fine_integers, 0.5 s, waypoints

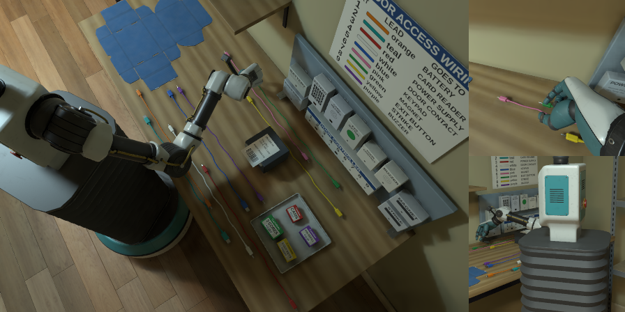R 574 -365 75, 27 51 -82, 88 -48 -1, 9, tips 15 29 124, 15 64 125, 6 44 75, -10 40 66, -22 39 60. Base. Camera -100 -755 1216, 29 21 -93, 48 -87 -5
57400,-36525,7452,-23452,-13884,-7394,934,1476,2928,12441,1529,6367,12530,614,4357,7481,-990,4029,6626,-2159,3890,5991,0,0,0

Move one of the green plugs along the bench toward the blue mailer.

61070,-38431,4445,-23566,-13870,-7414,1006,1476,2862,12449,1512,6463,12520,596,4363,7425,-997,4051,6660,-2093,3880,5979,10,22,1
